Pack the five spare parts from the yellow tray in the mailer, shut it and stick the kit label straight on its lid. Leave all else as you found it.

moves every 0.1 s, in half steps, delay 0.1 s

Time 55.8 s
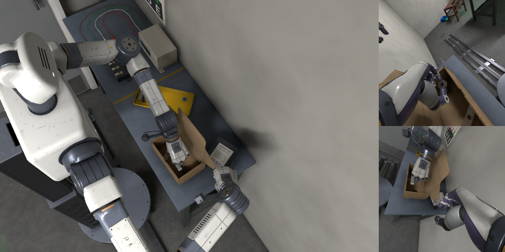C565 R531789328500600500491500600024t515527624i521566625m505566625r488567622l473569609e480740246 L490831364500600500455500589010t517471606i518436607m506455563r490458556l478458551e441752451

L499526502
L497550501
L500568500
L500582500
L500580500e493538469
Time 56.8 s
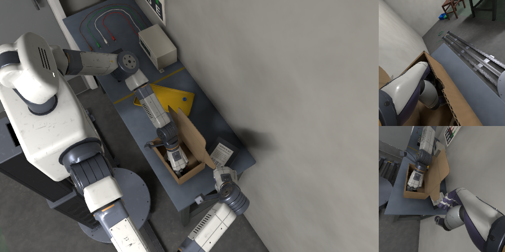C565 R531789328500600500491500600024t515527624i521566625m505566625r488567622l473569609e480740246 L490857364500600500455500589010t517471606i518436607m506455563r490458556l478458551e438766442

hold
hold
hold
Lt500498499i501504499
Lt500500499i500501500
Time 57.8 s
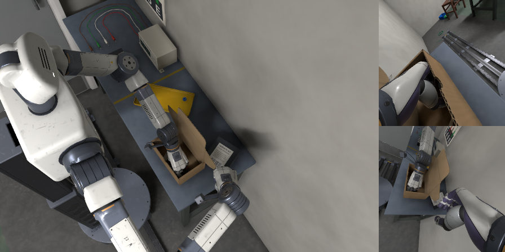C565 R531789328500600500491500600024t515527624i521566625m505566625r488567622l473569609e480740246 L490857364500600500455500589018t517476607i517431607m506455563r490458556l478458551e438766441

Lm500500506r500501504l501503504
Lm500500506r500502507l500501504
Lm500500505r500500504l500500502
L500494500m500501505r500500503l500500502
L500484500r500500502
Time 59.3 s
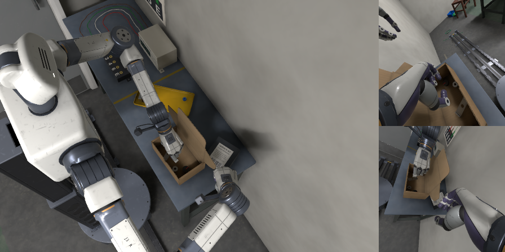C565 R531789328500600500491500600024t515527624i521566625m505566625r488567622l473569609e480741246 L481825376500600500439500580017t517476606i517431607m506456574r490460566l478461560e429753465

L434516581500462500500
L438518583502462501500
L448520585501462503500
L457520588499462502500
L467522592500462500500e407502533
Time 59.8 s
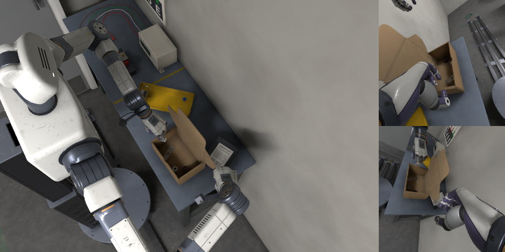C565 R531789328500600500491500600024t515527624i521566625m505566625r488567622l473569609e480741246 L466829398500600499416500554017t517476606i517431607m506456574r490460566l478461560e401761478

L471524596502462501500
L484524597502462501500
L494526599500462500500
L507524598500462500500
L520522594500462500500
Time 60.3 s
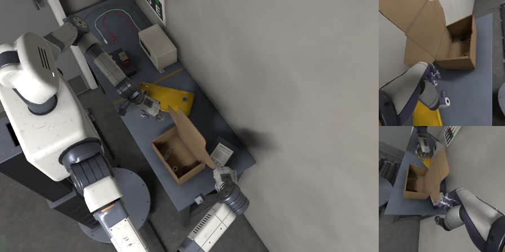C565 R531789328500600500491500600024t515527624i521566625m505566625r488567622l473569609e480741246 L463835423500600499403500522017t517476606i517431607m506456574r490460566l478461560e382760483

L532516585502462501500e491500501
L544510576502460501500e508504497
L554506568500462500500e520508493
L566502561500462500500e533514488
L574498556501462498500e545516484
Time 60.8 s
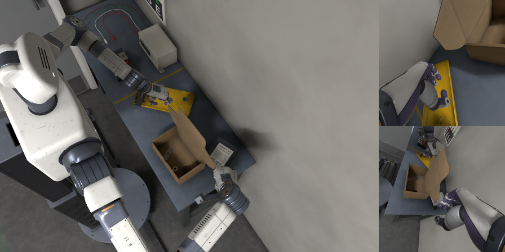C565 R531789328500600500491500600024t515527624i521566625m505566625r488567622l473569609e480741246 L474838443500600499401500488017t517476606i517431607m506456574r490460566l478461560e384761482

L581494550503462499500
L584496549502462501500
L586502548502460501500
L574524541500466500500
L553552528501476498500e550526462
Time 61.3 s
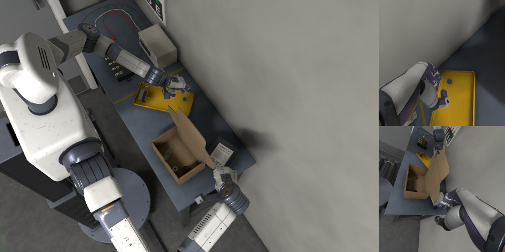C565 R531789328500600500491500600024t515527624i521566625m505566625r488567622l473569609e480741246 L495839455500600499410499456017t517476606i517431607m506456574r490460566l478461560e399766475

L528564516503486499500
L510554506
L499532502
hold
L500502500
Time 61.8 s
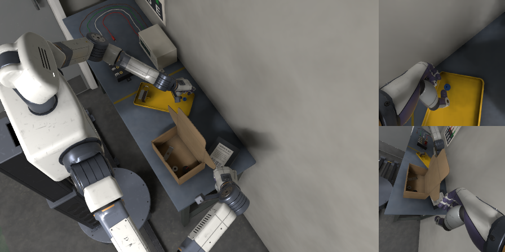C565 R531789328500600500491500600024t515527624i521566625m505566625r488567622l473569609e480741246 L499850458500600500413500450017t517476606i517431607m506456574r490460566l478461560e404771470

hold
hold
L497510501
L496520500
L496526498
L498528499
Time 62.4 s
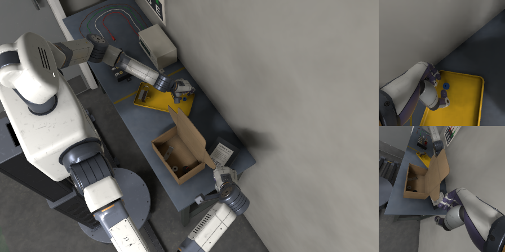C565 R531789328500600500491500600024t515527624i521566625m505566625r488567622l473569609e480741246 L499853458500600500413500450017t517476606i517431607m506456574r490460566l478461560e404772468

L500526500
L500520500
L500512500
hold
Li500499501
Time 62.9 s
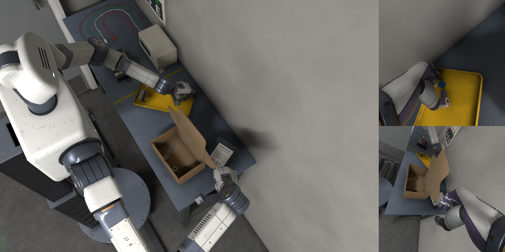C565 R531789328500600500491500600024t515527624i521566625m505566625r488567622l473569609e480741246 L499857458500600500413500450017t517476606i517431607m506456574r490460566l478461560e405774466

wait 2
Lt500495500i500504501
hold
Li500504501
Lt500498500i500505500
hold
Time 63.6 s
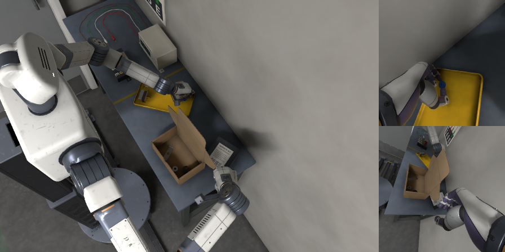C565 R531789328500600500491500600024t515527624i521566625m505566625r488567622l473569609e480741246 L499857458500600500413501450010t517471606i518436607m506456574r490460566l478461560e405774466

Lt500503500i501505500
Li501504500
Lt500499500i500501500r500500499
Lt501495498i500501499m500500498r500500497l501499498
Lt501492498i500502499m500500497
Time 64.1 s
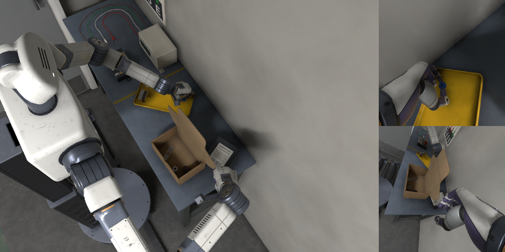C565 R531789328500600500491500600024t515527624i521566625m505566625r488567622l473569609e480741246 L499857458500600500413500450008t517471606i518440607m506456573r490460565l479461559e405774466

Lt501495498i501503498m500500497r500500497l501500497
Lt500495498i501506498m500500497r500500497l501500497
Lm500500497r500500497
Lm500500497r500500497l500500498
Lm500500497r500500497l500500498
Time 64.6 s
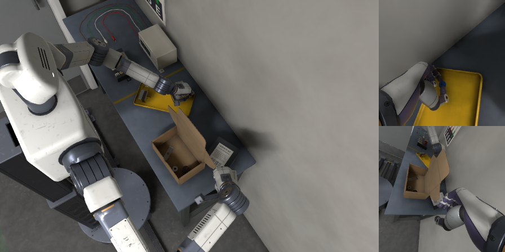C565 R531789328500600500491500600024t515527624i521566625m505566625r488567622l473569609e480741246 L499857458500600500413501450006t518469606i518439607m506456568r490460561l479460555e404774466

L500502500
L500496500m500500497r500499497l500499498
L500486500
L501472503
L498458499t500496498i501507497m500499498r500499499l500499499e495478522
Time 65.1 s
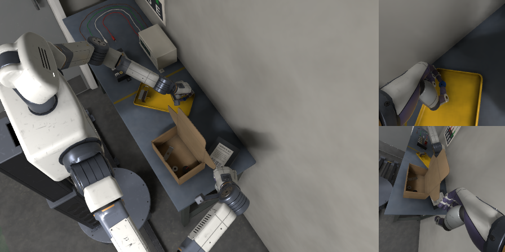C565 R531789328500600500491500600024t515527624i521566625m505566625r488567622l473569609e480741246 L499854457500600500413500450006t518468606i518438608m506456565r490459557l478460552e404773468

L490436494500502500500
L478420485500506500500
L455424468499510502500r500499499l500499499
L433436453499512502500
L416454442497516501500t500497499i501504499e442482530
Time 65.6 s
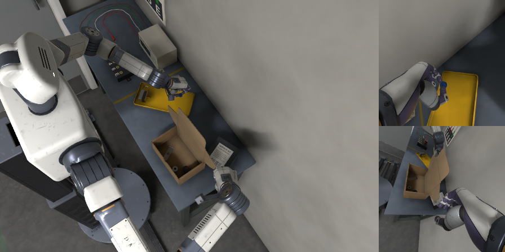C565 R531789328500600500491500600024t515527624i521566625m505566625r488567622l473569609e480741246 L490837451500600500411500455006t518468606i518440607m506455563r490458556l478458551e395766476

L411462438498516499500m500500502r500500502l501501502e442482526
L413466432500518500500
L419466428499518502500m500501503r500501502l501501502
L429466421499516502500
L439466410499514502500e491508496
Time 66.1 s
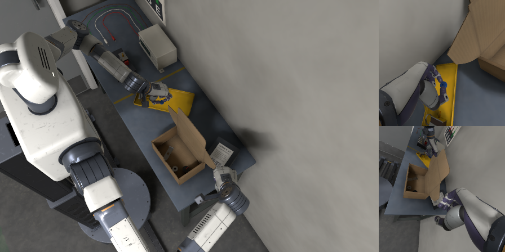C565 R531789328500600500491500600024t515527624i521566625m505566625r488567622l473569609e480741246 L469827434501600500405501469005t518468607i519440608m506456566r490458558l479459553e383764480

L458466401499514502500e519518486
L480466397499514502500e541530474
L503474391500512500500e563540457
L525482391500512500500e581542445
L545492395500512500500e591538436
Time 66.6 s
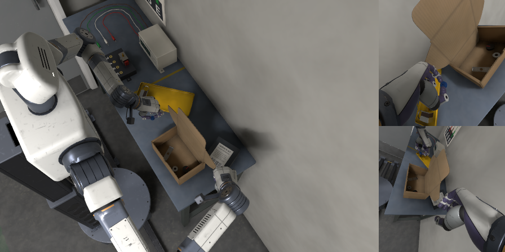C565 R531789328500600500491500600024t515527624i521566625m505566625r488567622l473569609e480741246 L467819404501600500402501481005t518468607i519440608m506456566r490459559l479459553e394772472

L559502403499512502500e591532431
L569508411499510502500e585522429
L575512416500510500500e581514429
L578514420501510498500e575508427
L579516424501510498500e568506428
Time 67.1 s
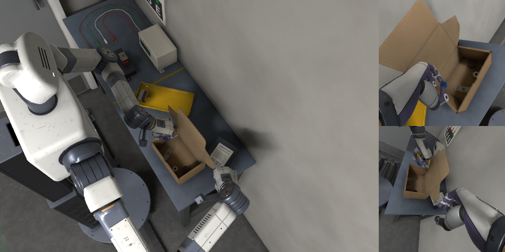C565 R531789328500600500491500600024t515527624i521566625m505566625r488567622l473569609e480741246 L483822384500600500401500490005t518468607i519440608m506456566r490459559l479459553e416777454

L571526432498510499500e556504432
L558536442498508499500e539504442
L536538465
L514532486
L502520501
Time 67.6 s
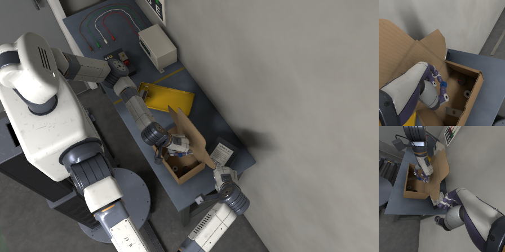C565 R531789328500600500491500600024t515527624i521566625m505566625r488567622l473569609e480741246 L496830372499600500400500495005t518468607i519440608m506456566r490459559l479459553e425779441

hold
L499502502
hold
hold
L500512500
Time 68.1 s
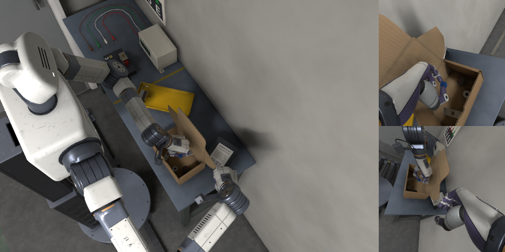C565 R531789328500600500491500600024t515527624i521566625m505566625r488567622l473569609e480741246 L496831372500600500400500495005t518468607i519440608m506456566r490459559l479459553e425779441

L499526502
L499550502
L502568501
L500582500e489518480
L500580500e490516481
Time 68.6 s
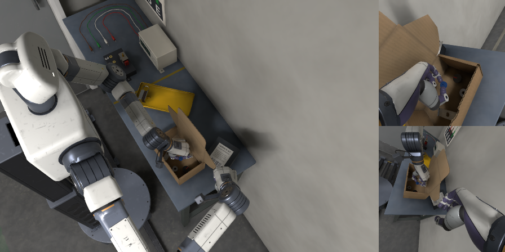C565 R531789328500600500491500600024t515527624i521566625m505566625r488567622l473569609e480741246 L496844372500600500400500495005t518468607i519440608m506456566r490459559l479459553e422782438

L500568500e492514482
L500548500
L500532500
L498522499
L500512500
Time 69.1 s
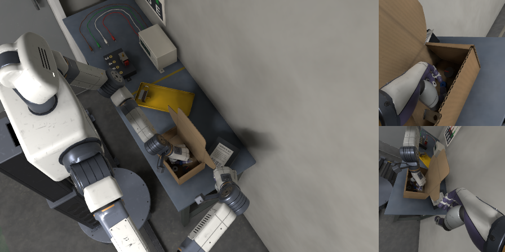C565 R531789328500600500491500600024t515527624i521566625m505566625r488567622l473569609e480741246 L496856372500600500400500495005t518468606i519440608m506456566r490459559l479459553e421785434

hold
hold
hold
Lt501499499i500502499
Lt500500501i500501500
Lt500502500i500498500
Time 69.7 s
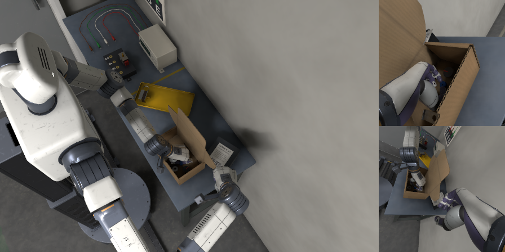C565 R531789328500600500491500600024t515527624i521566625m505566625r488567622l473569609e480741246 L496856372500600500400500495005t518468606i518439608m506456566r490459559l479459553e421785434

Lt500505501i500496500
Lt499507501i499492500m500500502r500500502l500500502
Lt499507501i499492500m500500505r500502503l500501504
Lt500503500i499495500m500500506r500502503
Lm500500505r500502503l500502503
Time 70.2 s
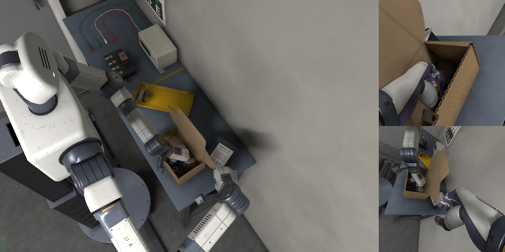C565 R531789328500600500491500600024t515527624i521566625m505566625r488567622l473569609e480741246 L496857372500600500400500495017t517476607i517430608m506456572r491461562l479460557e421785433

Lt500499499r500500502l500501503
L500500500i500501500r500500502l500500502
L500494500m500500501r500500502
L500482500r500500502
L500464500
L500442500r500499501
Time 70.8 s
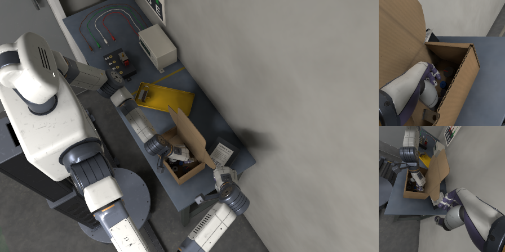C565 R531789328500600500491500600024t515527624i521566625m505566625r488567622l473569609e480741246 L496855372500600500400500495016t517475606i517431608m506456574r491461565l478461559e421785435

L500420500e515478528
L500402500e521472528
L498396506e519470532
L489398515500502500500e513472538
L471424534500506500500
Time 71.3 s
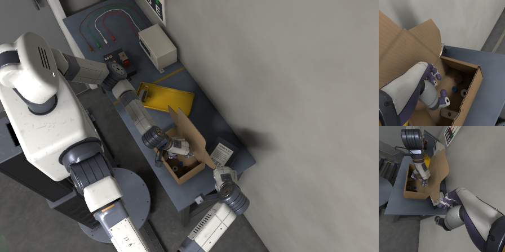C565 R531789328500600500491500600024t515527624i521566625m505566625r488567622l473569609e480741246 L495832373500600500400500495016t517475606i517431608m506456574r491460566l478461559e424779443

L449464561502508501500
L433496580501508503500
L430510588499508502500e425482588
L430510586499510502500e421474587
L432508587500510500500e416468584
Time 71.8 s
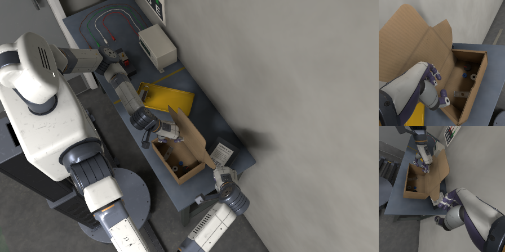C565 R531789328500600500491500600024t515527624i521566625m505566625r488567622l473569609e480741246 L481826390500600500400500502016t517475606i517431608m506456574r491460566l478461559e409774463

L432506587500510500500e412462578
L433504589500510500500e410454573
L437504586499510502500
L441502580499508502500
L452500565500506500500
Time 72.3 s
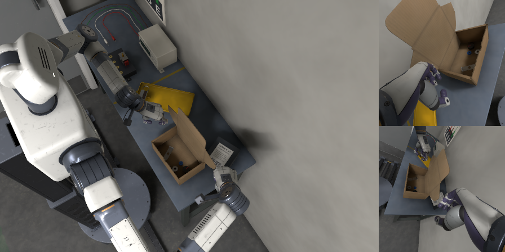C565 R531789328500600500491500600024t515527624i521566625m505566625r488567622l473569609e480741246 L463827412500600500401500511016t517475606i517431608m506456574r491460566l478461559e385763481

L467500543500504500500
L481500525
hold
hold
hold
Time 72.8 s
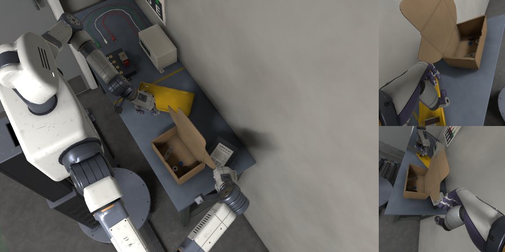C565 R531789328500600500491500600024t515527624i521566625m505566625r488567622l473569609e480741246 L457826420500600500401500513016t517475606i517431608m506456574r491460566l478461559e378759484

Lt500501502i500499503m500500501
Lt501506509i499492511m499499512r499501505l501501501
Lt502518517i500478517m498490532r499498526l501503515
Lt499530515i502471513m498461546r496473550l499491538
Lt498530507i504477505m498441536r497442548l494458546
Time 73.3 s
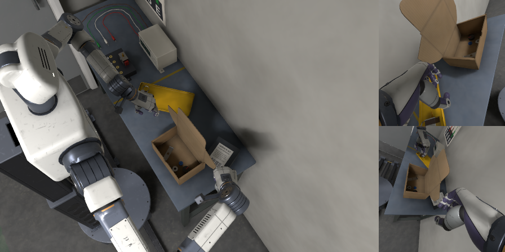C565 R531789328500600500491500600024t515527624i521566625m505566625r488567622l473569609e480741246 L457827421500600500401500513052t518493623i517408625m504445609r489457596l480464578e378759484

Lt498518501i504489500m500449517r497443527l492438527
Lt498507498i502494498m500475502r501460505l495450505
Lt499503499i501497499m500491499r501483498l499473494
Lr501492499l500490496
Lm500498500r500497499l500495497
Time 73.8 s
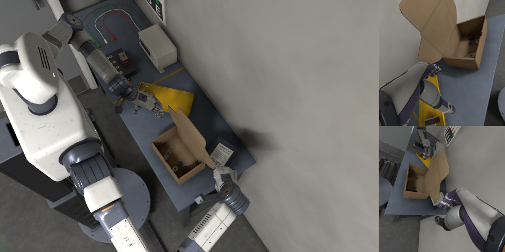C565 R531789328500600500491500600024t515527624i521566625m505566625r488567622l473569609e480741246 L457827421500600500401500513096t515512623i521394624m504394625r487394622l472398603e378759484

hold
hold
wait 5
L499500502t500497501i500501501m500501500r500502500l499499500
L497500512500502500500t500483502i500516501m500512500r500513500l500511505
L493500527500504500500i500515501l500510505
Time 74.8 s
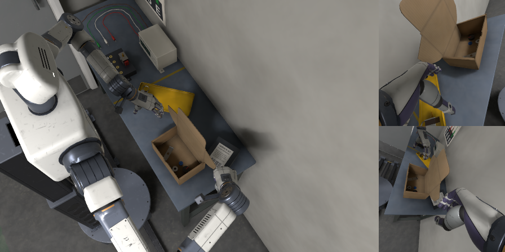C565 R531789328500600500491500600024t515527624i521566625m505566625r488567622l473569609e480741246 L457827421500600500401500513096t515511623i521395625m504394625r487395621l472399604e378758484

L487500553500504500500t500487500i500511500m500512500r500512500l500509504e469458522
L480500576500506500500t500491499i500510499m500512500r500512500l500512501
L473500593500508500500t500489500i500511500m500512500r500512500l500510500
L469502602500510500500t500494500i500510500m500512500r500511500l500503500
L469508606500510500500t500495500m500505500r500505500l500501500
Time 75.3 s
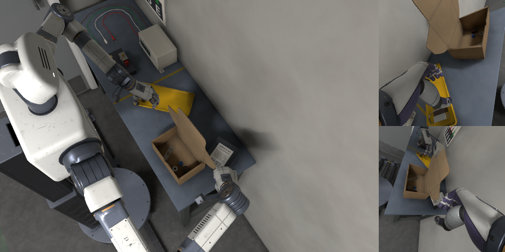C565 R531789328500600500491500600024t515527624i521566625m505566625r488567622l473569609e480741246 L452827438500600500402500519056t515488625i521419625m504416625r488417621l473419609e366745490

L474518600498508499500t500497500m500505500r500503500l500501500
L481542574498506499500t499500500m500501500
L489564547t500496500i500504500m500503500
L494560519t500498500i500501500m500501500
L498540506t500494499i500503499m500502499
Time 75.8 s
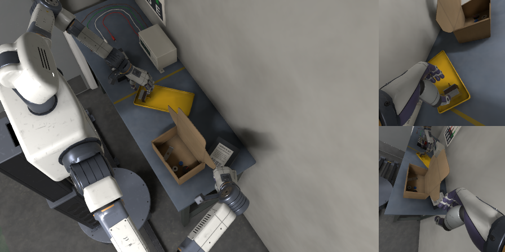C565 R531789328500600500491500600024t515527624i521566625m505566625r488567622l473569609e480741246 L447837457500600499403500525047t515484625i521424626m504422625r488421621l473419609e363741490

L500518500502500501500t500501500i500498500m500500499
L501506498m500499500
Lm500499500
Lt500501500m500500501
hold
L499506502500502500500
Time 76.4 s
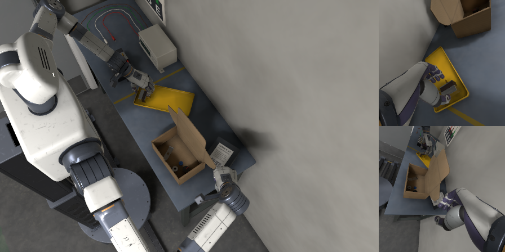C565 R531789328500600500491500600024t515527624i521566625m505566625r488567622l473569609e480741246 L447840457500600500403500525047t515484624i521422625m504422625r488421621l473419609e363743490

L497514501
L499522502500504500500
L500526500
L500526500
L501524498
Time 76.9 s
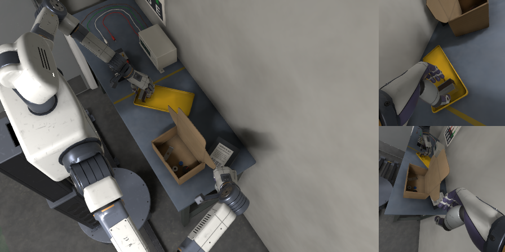C565 R531789328500600500491500600024t515527624i521566625m505566625r488567622l473569609e480741246 L447845458500600500404500527047t515484624i521422625m504422626r488421621l473419609e365745489

L500516500
L500508500
hold
hold
hold
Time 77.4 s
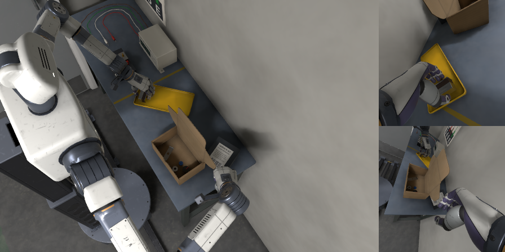C565 R531789328500600500491500600024t515527624i521566625m505566625r488567622l473569609e480741246 L447848458500600500404500527047t515484624i521422625m504422626r488421621l473420609e366747489

Lt500495500i500505500m500506500r500505500l500504500
hold
Lt500495500i500505500m500506500r500505500l500505500
Lt500496500i500505500m500501500r500505500l500505500
Lt500496500i500505500r500505500l500505500
Lt500501500i500506500r500505500l500505500
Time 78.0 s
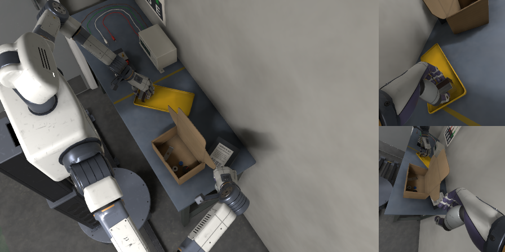C565 R531789328500600500491500600024t515527624i521566625m505566625r488567622l473569609e480741246 L447848458500600500404500527036t515479625i521430626m504427626r488429622l473427609e366747489

Lt500499500i500501500m500502500r500506500l500506500
Lt500491498i500504499m500504499
L500500500t501482496i500507498m500505498r500502500
Lt502477494i500509497m500506497r500502499
Lt501479495r500503499
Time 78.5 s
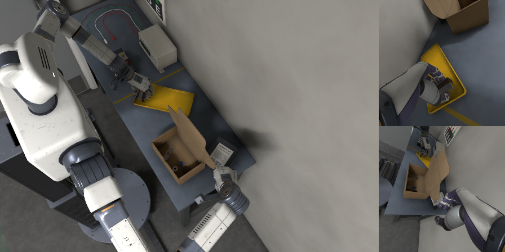C565 R531789328500600500491500600024t515527624i521566625m505566625r488567622l473569609e480741246 L447848458500600500404500527033t516478624i521431625m504427625r487433622l472433609e366747489

Li500511497m501508498l500501500
Lm501509498
hold
hold
L500492500
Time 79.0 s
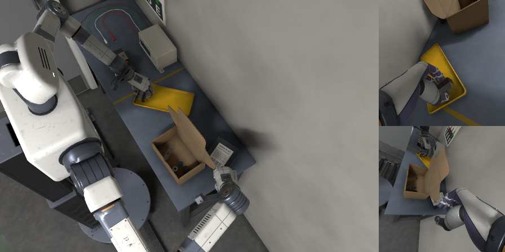C565 R531789328500600500491500600024t515527624i521566625m505566625r488567622l473569609e480741246 L447848458500600500404500527033t516478624i521432625m504428626r487433622l472434609e366747489

L500484500
L500472500
L501460498e496470509
L505438489500502500500
L511424474500504500500
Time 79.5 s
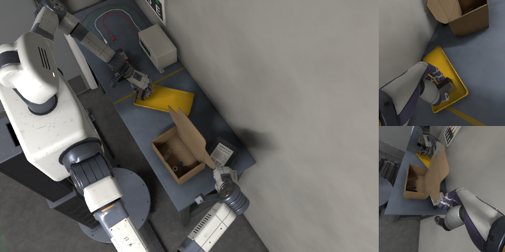C565 R531789328500600500491500600024t515527624i521566625m505566625r488567622l473569609e480741246 L447839457500600500404500527033t516478624i521432625m504428626r487433622l472434609e365741491

L518432445500506500500
L528452416500508500500
L533472397500510500500
L537482394500510500500
L536486396497510501500e570540488
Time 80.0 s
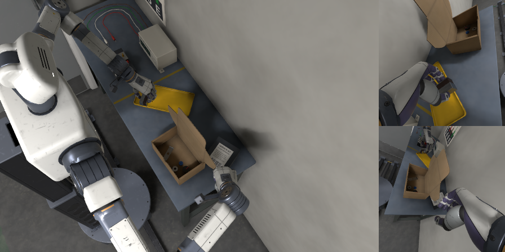C565 R531789328500600500491500600024t515527624i521566625m505566625r488567622l473569609e480741246 L454828436500600501406500534033t516478624i521432625m504428626r487433622l472434609e372745490

L536486396498510499500e576540483
L536486396500510500500e581542477
L535488393500512500500e584546469
L535486393500512500500e586542464
L537488394500510500500e586540458
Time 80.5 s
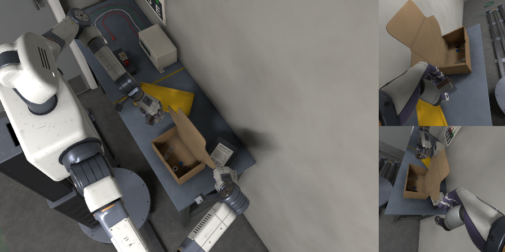C565 R531789328500600500491500600024t515527624i521566625m505566625r488567622l473569609e480741246 L463825409500600500410500543033t516478624i521432625m504428626r487433622l472434609e392756484

L541486396500510500500e590536450
L544486397500510500500e592530445
L550486404501510498500e591522440
L560486410499510497500e590512438
L571490427498510499500t499480495i499510498
